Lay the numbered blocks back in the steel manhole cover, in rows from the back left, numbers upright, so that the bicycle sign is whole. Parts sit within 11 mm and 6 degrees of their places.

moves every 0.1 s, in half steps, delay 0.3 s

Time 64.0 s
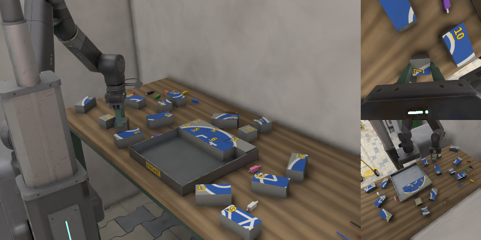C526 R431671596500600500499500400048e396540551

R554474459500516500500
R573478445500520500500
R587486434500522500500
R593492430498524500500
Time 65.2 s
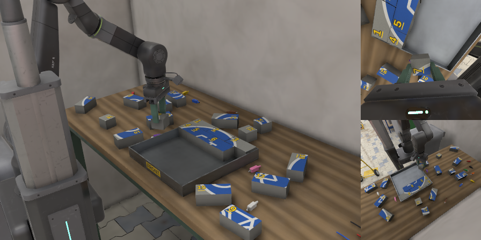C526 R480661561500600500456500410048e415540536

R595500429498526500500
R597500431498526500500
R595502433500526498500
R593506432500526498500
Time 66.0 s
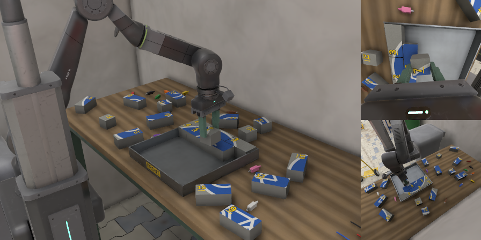C526 R519662532500600501427500432048e443553527

R513502489
hold
hold
R498496500
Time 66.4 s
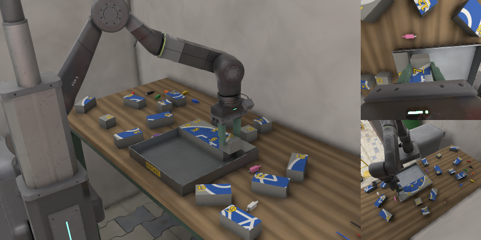C526 R530664524499600500420500440048e450558525

R498498500
R496506502
R496516504
R496528504
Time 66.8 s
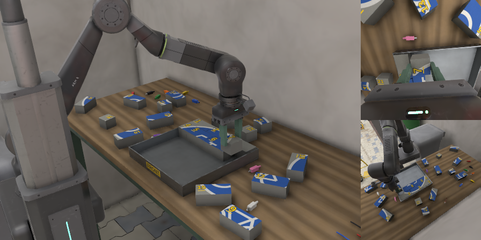C526 R530664524500600500420500439048e450558525

R498538502
R498540502
R498536502
R498526502
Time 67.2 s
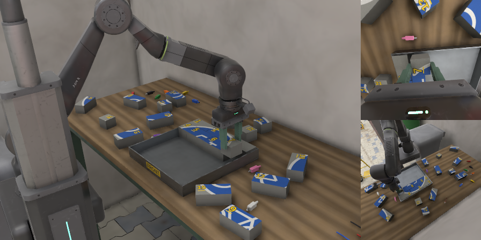C526 R530669525500600500420500439048e452560525

R498518500500500498510
R498506500500500498505
hold
hold
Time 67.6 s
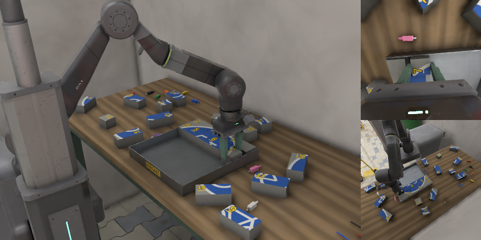C526 R530677525500600500420500439048e455563526

R498498502500500498500
R498494502507500489500
R498488500516500479500
R500484498518500476500
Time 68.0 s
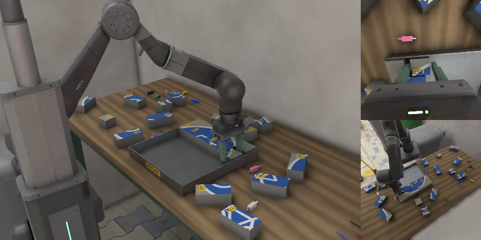C526 R530677525500600501420501439053e455563526

R504486502516500477500
R509492511
R513498515502500496500
R511500511
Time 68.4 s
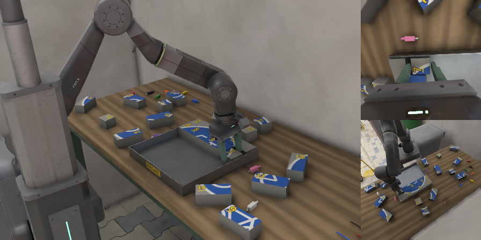C526 R531675525515598511422519441053e450557522

hold
hold
hold
R496482500
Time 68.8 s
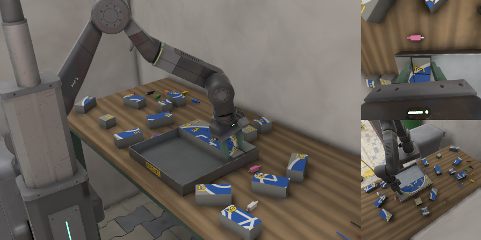C526 R533674527518597514422523441053e450558523

R492466501500500500507
R483462514495500506500
R471466531493498509500
R455472556491498511500
R439478573491496511500
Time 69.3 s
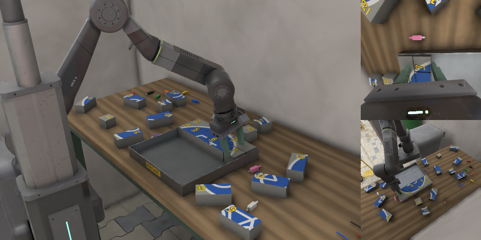C526 R532669528517598512422521441053e447556523

R429486588491496511500
R425494593491496513500
R425496595491496513500
R425498593491496511500
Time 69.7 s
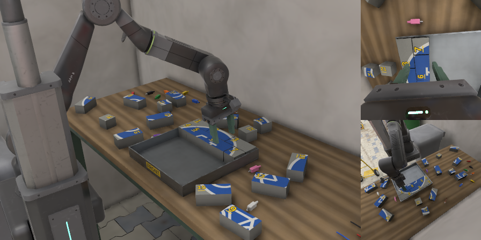C526 R522665540509599507422512438060e440552531

R427498596495494506500
R427498598500494502500
R427498596500496500500
R429500596500496500500
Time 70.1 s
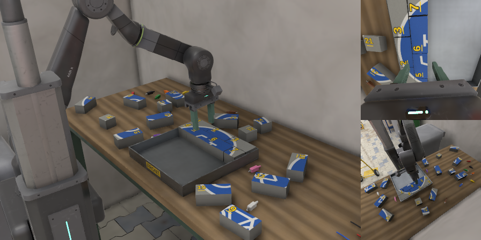C526 R506664561501600500424501435060e432550541

R429500598502494500500
R429498596
R429498596500496502500
R429498596500494502500
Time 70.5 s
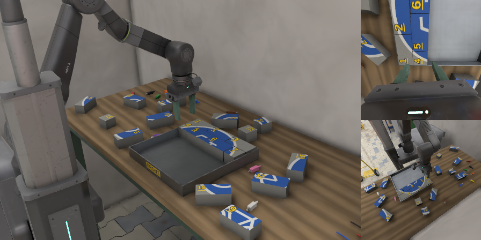C526 R488664585501600500427500432060e424548550

R429500596
R429500596502496500500
R429500596502494500500
R429498596
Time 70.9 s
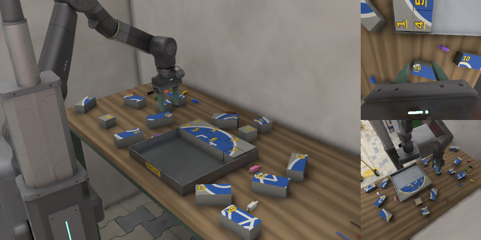C526 R473664606500600499429500430060e416549559

R429500596500496500500
R429500596500494500500
R429502596
R431506594502496500500
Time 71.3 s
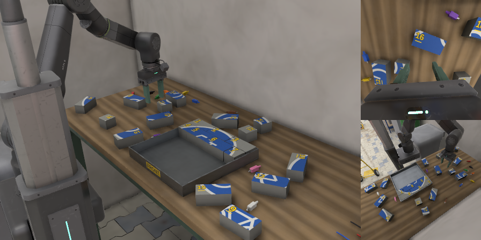C526 R459664625500600500431500428060e409553569

R436508584502496500500
R443508573502496500500
R459508554
R475506534502498500500
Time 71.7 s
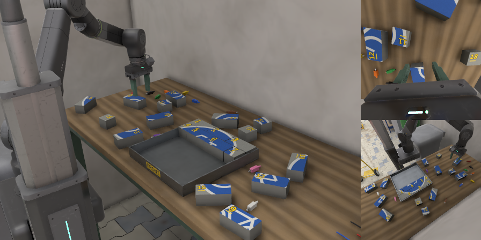C526 R442666649501600500434500425060e402559580

R489502515
hold
hold
R498498496
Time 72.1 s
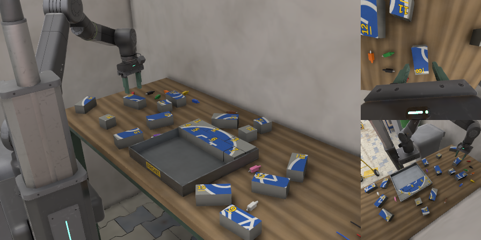C526 R436667657501600500435500424060e399563585

R498502496
R500518496
R502538496
R502544498
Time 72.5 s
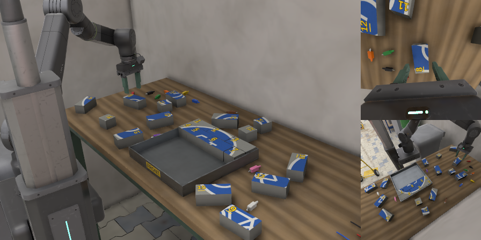C526 R436668657500600500435501424060e399563585

R500540498500500500460
R498526496500500500460
R498512496500500500460
hold
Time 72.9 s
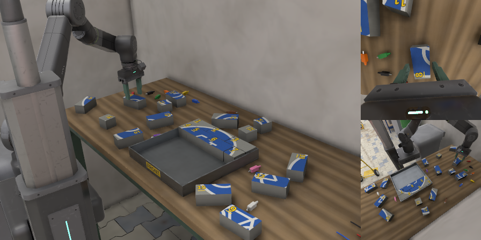C526 R436676657500600500435500424060e400567588

R500498498500500500460
R500498498500500500490
R500498498500500500490
R500498498500500500490
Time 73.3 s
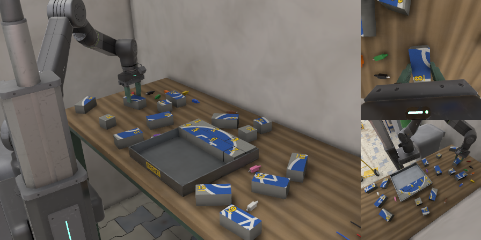C526 R436678657500600500435500424048e400567589

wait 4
R500480498
R500460498
R498440498
R501432494
R508442481
R517460463500502500500
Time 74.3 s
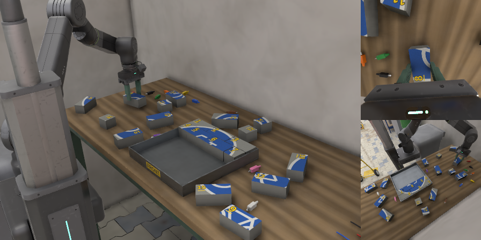C526 R436672657500600500435500424048e400565586

R532470437500504500500
R544476416500506500500
R550484400500506500500
R552490396500508500500
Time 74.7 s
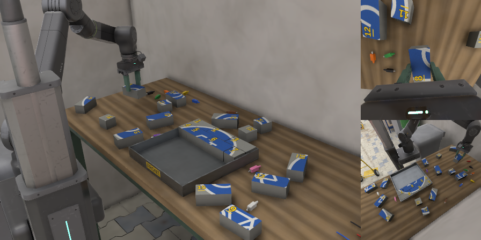C526 R439663652500600500434500425048e401558579

R552492394500508500500
R552494392500506500500
R554496393500506500500
R554496395498508500500
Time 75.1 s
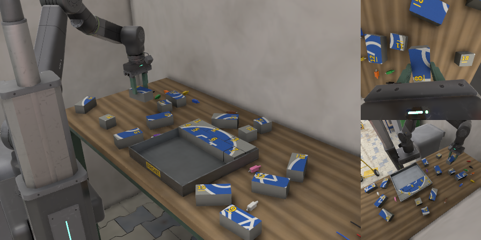C526 R450661631500600500430500428048e405550566

R552496394498508500500
R552496394500506500500
R554498395500506500500
R554498395500506500500
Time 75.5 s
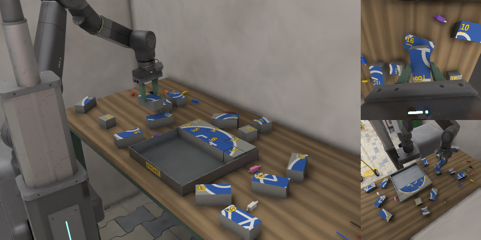C526 R462661607500600500427500432048e410545555

R554502395498508498500
R552502396498508498500
R547504404500506500500
R542506418500504500500
